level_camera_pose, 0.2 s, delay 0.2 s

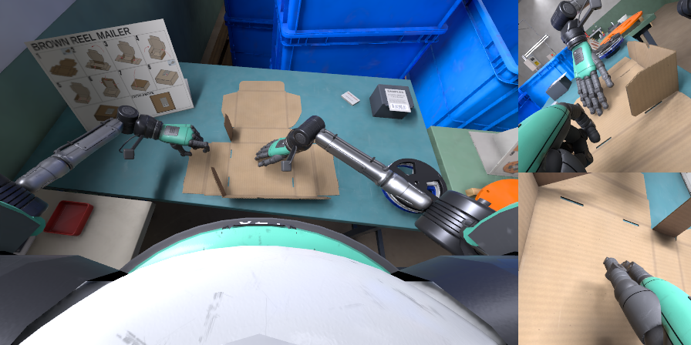R 82 605 319, 27 96 -12, -83 30 48, 30, tips 55 104 74, 27 143 97, 5 153 103, -18 145 97, -40 123 86. L -206 575 355, 35 94 -2, -94 35 3, 29, tips 16 -16 107, 16 -78 108, 6 -43 74, -10 -40 66, -22 -39 60. Base. Head 0 63. Camera 627, 0 90 44, 100 0 0
R521651330527596488417530548030t500500500i500500500m500500500r500500500l500500500 L448644339535594498406535503029t500500500i500500500m500500500r500500500l500500500 B500500500 E500500

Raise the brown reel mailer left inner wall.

R522655328535592481419540543014m507482516r500499501 L440648339529596498404529503030m501500500r500500499
